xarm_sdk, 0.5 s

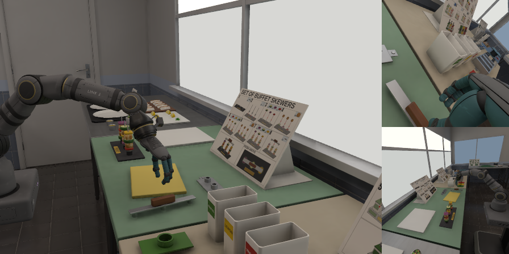R 547 -335 101, 3 6 -100, 32 -95 -5, 30, tips 13 18 104, 18 61 105, 3 61 106. Base. Camera 337 -1194 473, 32 91 -25, 94 -33 -1
arm.set_servo_cartesian([546.8, -335.3, 101.2, -177.4, -3.0, 18.5])
arm.set_gripper_position(320)
arm.move_thumb(12.8, 18.1, 104.2)
arm.move_index(17.8, 60.6, 105.3)
arm.move_middle(3.5, 61.4, 105.7)
base.move(0.0, 0.0, 0.0)

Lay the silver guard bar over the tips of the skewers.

arm.set_servo_cartesian([548.7, -334.3, 74.9, -180.2, 0.2, 7.9])
arm.set_gripper_position(338)
arm.move_thumb(12.8, 16.7, 104.2)
arm.move_index(17.8, 61.5, 105.2)
arm.move_middle(3.5, 62.3, 105.3)
base.move(0.0, -0.1, 0.0)
